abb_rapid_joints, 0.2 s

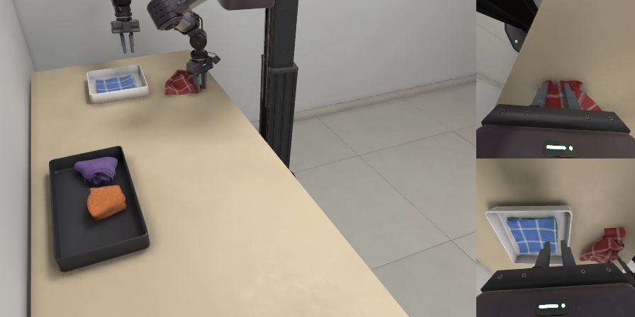R joints 78 51 -99 91 -62 4 27, 493 -214 133, 0 26 -97, -98 -19 -5, 20. L joints 64 -2 -120 98 -63 -31 138, 214 -47 13, 1 -2 -100, 78 62 0, 30. Torso joints 847. Base. Camera 388 1526 803, -17 -79 -60, -98 21 0
T_ROB_R: MoveAbsJ [78.2,50.9,-99.3,90.6,-61.8,3.8,27.4], vmax, fine, tool0;
T_ROB_R: g_MoveTo 20.3;
T_ROB_L: MoveAbsJ [63.6,-2.0,-120.5,97.8,-63.2,-30.9,137.8], vmax, fine, tool0;
T_ROB_L: g_MoveTo 30.1;
Set_torso [846.8];
Set_base [0.0,0.0,0.0];

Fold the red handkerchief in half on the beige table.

T_ROB_R: MoveAbsJ [78.1,50.9,-99.3,90.5,-61.8,3.8,27.3], vmax, fine, tool0;
T_ROB_L: MoveAbsJ [63.4,-2.1,-120.7,97.4,-63.0,-31.0,137.6], vmax, fine, tool0;
T_ROB_L: g_MoveTo 24.0;
Set_base [0.0,0.1,0.0];
